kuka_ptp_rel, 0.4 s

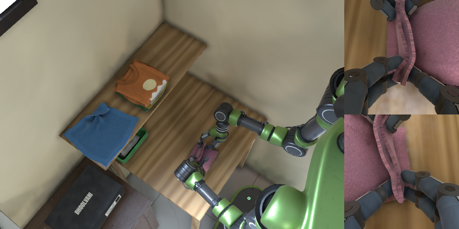R joints -5 0 87 26 -100 -12, 480 -68 844, 40 53 -75, 88 0 47, 2, tips 0 -13 147, 12 7 147, -12 6 148. L joints -12 -2 89 27 -97 -5, 466 25 844, 40 -53 -75, -88 0 -47, 0, tips 0 10 147, 12 -6 147, -12 -7 147. Torso joints 735. Base. Camera 183 499 2493, 28 -34 -90, -81 -58 -4

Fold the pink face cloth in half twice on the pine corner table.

R: PTP_REL {A1 0.07, A2 0.09, A3 -0.45, A4 -0.04, A5 0.29, A6 -0.22}
R: GRIP(0.0)
L: PTP_REL {A1 0.06, A2 0.03, A3 -0.51, A4 -0.03, A5 0.40, A6 -0.26}
